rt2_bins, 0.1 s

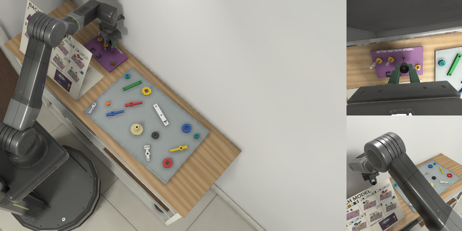R 698 149 957, 0 0 -100, -3 -100 0, 23. Base. Camera 96 -619 2376, 35 18 -92, 67 -73 11

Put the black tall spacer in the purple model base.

0 128 128 126 128 128 128 255 128 128 128
